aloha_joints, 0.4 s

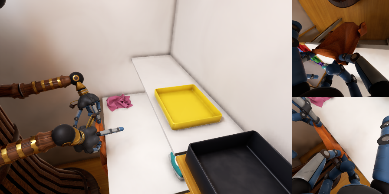R joints 0 -36 -9 126 20 -65 92, 370 -52 903, 38 44 -81, 10 -89 -44, 1, tips 0 -10 179, 146 0 158, 1 11 178, 26 0 113. L joints 2 -28 2 121 35 -80 -72, 387 116 892, 25 -54 -81, -34 73 -59, 1, tips 0 6 176, 139 0 161, -1 -15 181, 26 0 113. Torso joints 578. Camera 395 -660 1615, 30 75 -59, 94 -35 3
[0.033, -0.494, 0.043, 2.112, 0.616, -1.401, -1.250, 0.01, 0.000, 0.006, 0.176, 0.139, 0.000, 0.161, -0.001, -0.015, 0.181, 0.026, 0.000, 0.113, -0.005, -0.620, -0.157, 2.199, 0.354, -1.132, 1.598, 0.01, 0.000, -0.010, 0.179, 0.146, 0.000, 0.158, 0.001, 0.011, 0.178, 0.026, 0.000, 0.113, 0.578]

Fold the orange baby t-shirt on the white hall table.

[0.042, -0.355, 0.077, 1.917, 0.724, -1.444, -1.271, 0.00, 0.000, 0.003, 0.174, 0.140, 0.000, 0.160, 0.000, -0.006, 0.176, 0.025, 0.000, 0.113, -0.003, -0.534, -0.114, 2.066, 0.459, -1.079, 1.526, 0.00, 0.000, -0.003, 0.174, 0.146, 0.000, 0.158, 0.000, 0.006, 0.175, 0.026, 0.000, 0.114, 0.578]
